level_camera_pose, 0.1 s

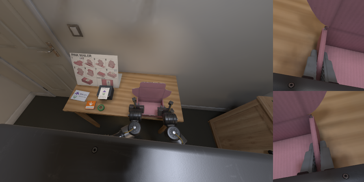R 215 734 320, 6 71 70, 100 0 -8, 9. L 7 734 343, 6 71 70, 100 0 -8, 9. Base. Head 6 57. Camera 1555, 0 84 55, 100 0 0
R554684330506571570600500492009 L502684336506571570600500492009 B500500500 E500500

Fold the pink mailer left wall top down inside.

R554684330506572570600500491000 L502684336506572569600499492000 E499500
